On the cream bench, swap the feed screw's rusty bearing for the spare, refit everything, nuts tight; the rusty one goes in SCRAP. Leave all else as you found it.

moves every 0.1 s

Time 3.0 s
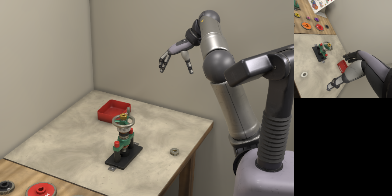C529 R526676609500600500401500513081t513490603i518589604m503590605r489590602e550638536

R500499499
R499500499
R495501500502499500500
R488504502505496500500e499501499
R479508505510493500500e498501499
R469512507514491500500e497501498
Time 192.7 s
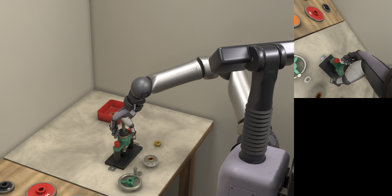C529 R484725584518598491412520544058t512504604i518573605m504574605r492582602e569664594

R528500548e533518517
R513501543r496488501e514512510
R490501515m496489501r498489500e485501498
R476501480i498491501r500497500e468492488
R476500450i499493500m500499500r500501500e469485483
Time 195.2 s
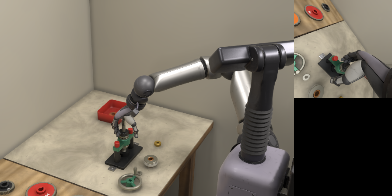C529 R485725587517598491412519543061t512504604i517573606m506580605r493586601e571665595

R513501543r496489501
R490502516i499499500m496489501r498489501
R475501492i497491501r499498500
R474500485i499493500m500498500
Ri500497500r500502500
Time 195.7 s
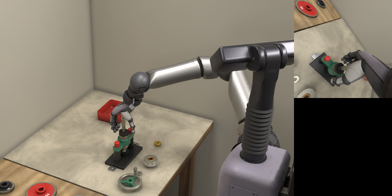C529 R481725592519598491413521544057t512504604i517573605m503574605r489574602e568666595

Ri501500500m500501500
R501499500m500501500
hold
R500499494i500501500
R501499475
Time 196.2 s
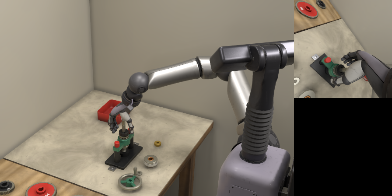C529 R480725591518598491413521544058t512504604i518574605m503574605r489575602e567666594

R505499460e498491493
R516499476e511496500
R526499507e527506510
R529499538e533514516
R523500550r498493501e526516515
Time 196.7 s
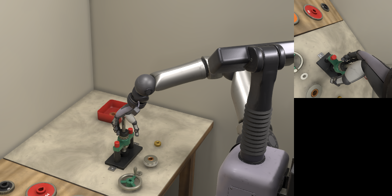C529 R486724589517598491412519543064t512504604i518576605m507585605r491581601e573665595

R502502532m498494500r498488501
R480503500m498488500r499495500
R474501463i498491501m499497500r500499500
R483500446i499495500r500501500
R507499470i500499500e503494497
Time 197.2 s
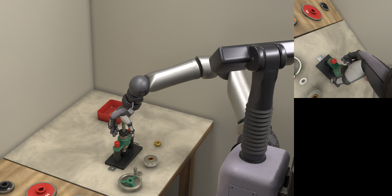C529 R481725584519598491413521544057t512504604i517573605m503574605r490575602e567664593

R525499507i500501500m500501500e525506510
R529499539e533515517
R523501551i500501500r498494501e527516515
R502503532m498494500r498491501e499508504
R480505500m498490500r499497500e473498492
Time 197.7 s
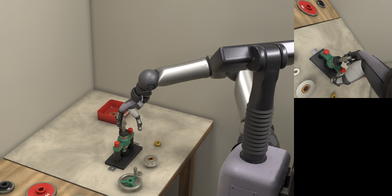C529 R487724595516598491412519544059t512504604i519575605m504576605r490574602e575667597

R474506465i498497500m499497500r499500500e466489485
R483506448e475486485
R506503470m499501500e501493496
R525498506i500501500e524503508
R530498538e533513516
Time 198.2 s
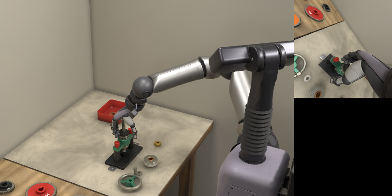C529 R484725586517598491412519543059t512504604i517574605m504576605r492584601e570664594

R523500550r498493501e526516515
R501503532m498493500r498490501
R480505500m498489501r499496500
R473505465i498496501m499497500r500499500
R483505449r500501500
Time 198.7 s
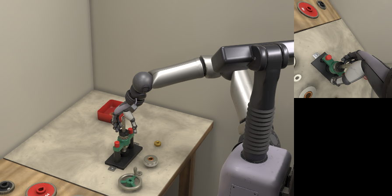C529 R482725589518598491413520544057t512504604i517573605m503574605r489574602e570665595

R506503470i501501500m500501500e501494496
R525499506i501501500e524505509
R530498538e533515517
R523500550r498493501
R501503532m496493500r498490501
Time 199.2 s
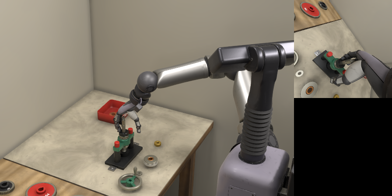C529 R487724594517598491412519543063t512504604i520578605m505580605r490576602e575666596

R480505500m497489500r499496500
R474505465i498496500m499497500r499500500
R483505449i499501500r500501500e475487485
R505503470i500502500m500501500e501495496
R524499506e523505509
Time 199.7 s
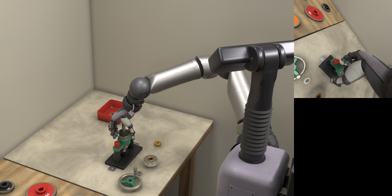C529 R483725584518598491413520544058t512504604i517574605m503574605r490578602e568663593

R529498538e533513516
R523500550r499494500e526516515
R501503532m498493500r498490501
R480505500m498491501r499497500
R474505465m499497500r499500500
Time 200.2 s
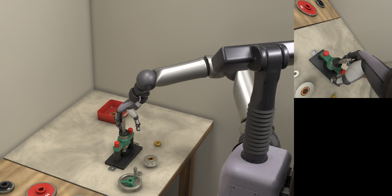C529 R485724594517598491412519544056t512504604i516571605m504574605r490574602e573666596

R483505449m499500500
R505503470e501494496
R524499506e524505510
R530498538e533514517
R523500550r499494501e526516516
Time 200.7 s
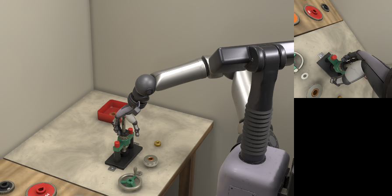C529 R486724589517598491411519542062t512504604i518574605m510582605r491582601e573664595

R501503533r498490501
R480505508i498498500m494490501r499495501
R474505491i497497500r499499500
R479505489m500499500r500501500
Rr500501500
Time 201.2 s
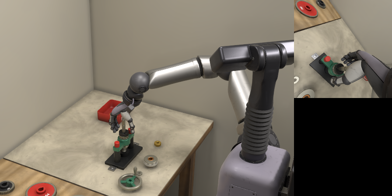C529 R481726592518598491413521544057t512504604i517574605m503573605r490574602e568665594

Ri500501500r500501500
Rm500501500
hold
R500499487
R502499464
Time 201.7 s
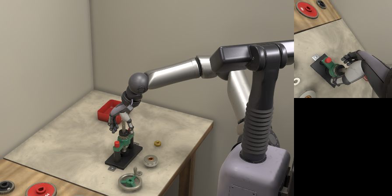C529 R480725590518598491413521544058t512504604i517574605m503574605r490575602e567665594

R510499465
R522499490e520500505
R528499524e531512515
R528500548e533519518
R513502545r496492501
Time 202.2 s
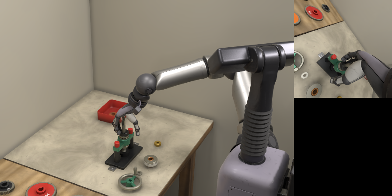C529 R486724589517598491411519541061t512504604i520576605m513579605r491581602e574665595

R490504525m494498500r497489501
R478506490m493492500r499496500
R478506455m498497500r499500500
R493505455i500506500e487489489
R515501486i500502500e513499503
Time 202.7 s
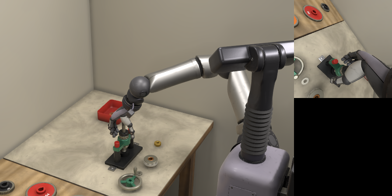C529 R482725584518598491413520544058t512504604i517574605m503574605r489576602e568662592

R529499523e529510514
R529500548m500501500e532516517
R513502544m499500500r496491501e513513511
R489503526i499500500m494499500r496488501
R478505514502502500500m489498500r498487501
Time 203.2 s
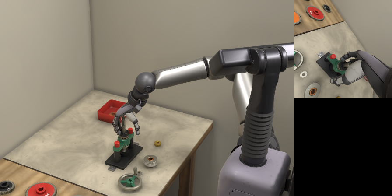C529 R484724590518598491411520540057t512504604i521572606m512574605r490577602e573666596

R480507513504496504500i497503500m488501500r498488501
R489508503503488508500i498502500m493499500r500498500
R497503497504483511500m498500500r501503500
R502502498504482512500m501500500
R503504502504481512500r500503500
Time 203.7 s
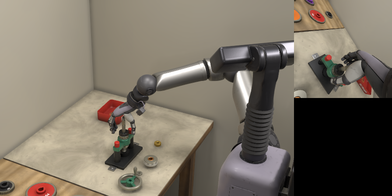C529 R481727593507600497403507524058t512504604i517575605m503574605r490574602e574669598

R503505503503484510500
R501503501502490506500r500501500
hold
R500499499
hold
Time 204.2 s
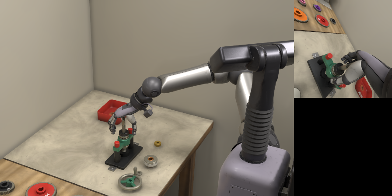C529 R481728594500600500401500512058t512504604i517575605m503574605r490575602e578672600

hold
hold
hold
Rt500505500i500496500m500495500r500495500
hold
Rt500505500i500496500m500495500
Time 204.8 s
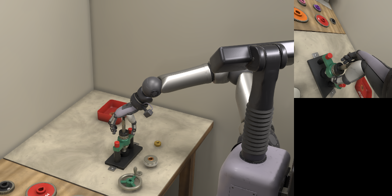C529 R481728594500600500401500512051t512507604i517572605m503570605r490571602e578672600

Rt500505500i500496500m500495500r500495500
Rt500504500i500496500m500495500r500495500
Rt500504500i500495500m500495500r500495500
Rt500504500i500495500m500495500r500495500
Rt500504500i500495500m500495500r500495500
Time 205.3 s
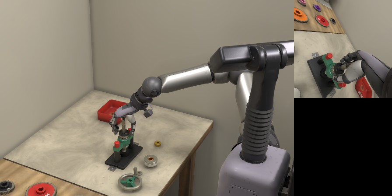C529 R481728594500600500401500512038t513513605i517565605m503563605r490564602e578672600

Rt500504500i500495500m500495500r500495500
Rt500504500i501495500m500495500r500495500
Rt500504500i501494500m500495500r500495500
Rt500504500i500494500m500498500r500495500
Rt500501500i500499500m500499500r500495500
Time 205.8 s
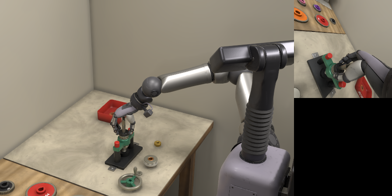C529 R481728594500600500401500512030t513516605i518559606m503559606r490556602e578672600

Rt501516496i499492497m500495498r500496500
Rt503531489i499483494m500491496
Rt505540482i499477491m500487495
R500499499500505500500
R500499499500514500500i499476491m501486495r500499500e497494497
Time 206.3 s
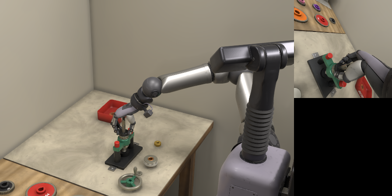C529 R481728594500600500401500515026t512520604i517558605m502558605r490553602e578672600

R499499499500523500500t505538482
R499499500500528500500r500499500
R500499501501530500500
R501499502501531500500
R501499502501532500500t514539482m501484494e484485487
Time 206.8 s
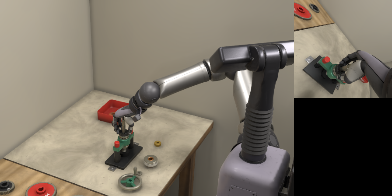C529 R481728593500600500414500551025t502520603i516556605m503559606r490553603e574666596

R502499502500532500500t517539482i501478492r500493497
R503499503500527500500t520539482i501479492
R503499503500518500500t521539481
Rt522539481i498482493m499483493r501494498
Rt523539481r501496499
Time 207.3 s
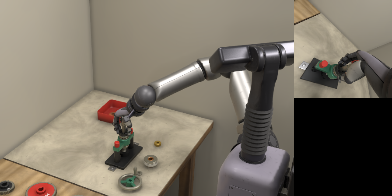C529 R480728594499600500430499571024t501521603i520554605m504560606r489551601e569662592

R503499502t524539480
Rt525540480i498481492
R501499499500500500500i498479491r500499500
hold
Rt521539480i497477491m501485494r500501500
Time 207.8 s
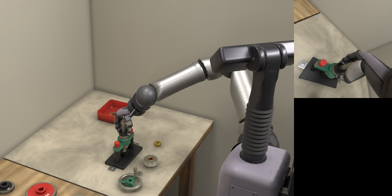C529 R481728594499600500430499571025t506520604i516558605m502558605r490549601e570662592

hold
hold
Ri497475490m501487495r500499500
Rt518539480i495474489r500498500
hold
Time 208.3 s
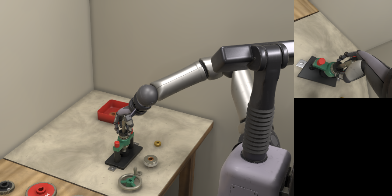C529 R482728595499600500431499572022t511521604i529556605m503554604r490548601e570662592

Rt512527490i489480493m501494498r500500499
Rt502507499i495495499m500499500r500501500
Rt499499500i499502500m500502500r500503500
Rt501498500i502502500m500502500r500504501
Rt502497500i502504500m500503500r500505500
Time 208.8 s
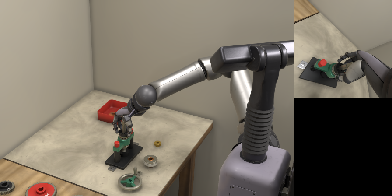C529 R481728594499600500430499572029t508517604i526559605m502559605r490551601e569662592

Rt503495499i501506500m501503499r500508500
Rt503488500i498512500m501513499r500514501
Rt503484500i496515500m501520499r500519502
Rt502489501i494512500m501515500r500516501
Ri494506500m501506500r500512500
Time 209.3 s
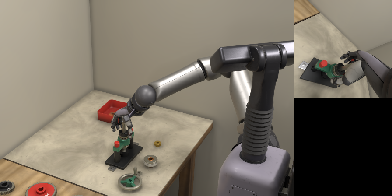C529 R481728594499600500430499572061t512502604i522575606m503578605r490571603e569662592

Rt501500500m501499500
Ri497500500
R500496499
R501486500500502499500
R501475500
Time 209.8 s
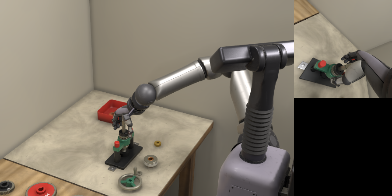C529 R481726594499600500431500572060t513503604i518576606m504576605r490576602e569662592

R501467500
R501463499
R501461499
R505460497501498500500e511494497
R515460491501494500500
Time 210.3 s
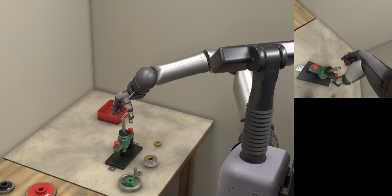C529 R482711594500600500431500572060t513503604i518576606m504576605r490576602e572658590

R528466485500490500500
R541483478500488500500e543510512
R547504475500487500500e544528522
R545527477500486499500e538543528
R536543482500486499500e531547526
